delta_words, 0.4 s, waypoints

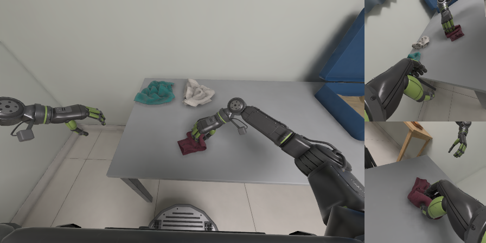R 94 547 347, -16 99 -4, -97 -16 -20, 17, tips 16 36 122, 21 67 124, 4 69 124, -13 67 121, -28 68 110. L -361 432 330, 16 98 12, -77 20 -61, 60, tips 15 -10 125, 21 -84 126, 4 -84 125, -12 -85 121, -28 -87 109. Base. Head 1 50. Camera 1332, 0 77 64, 100 0 0

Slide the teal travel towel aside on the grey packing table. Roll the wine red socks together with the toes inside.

R left 1 down 2 tipright 2 close 17t501505499i500495499m500498499r500498500l500498500 L right 0 open 1t500501500i500500500m500500500r500500500l500500500 B500500500
